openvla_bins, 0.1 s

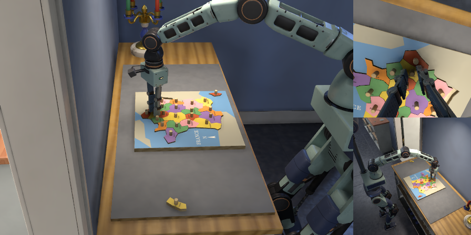R -85 -34 1487, -2 83 55, -57 -47 68, 24. Base. Camera 1650, 3 -83 -55

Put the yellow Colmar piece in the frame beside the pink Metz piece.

128 123 125 128 128 128 44 128 128 128
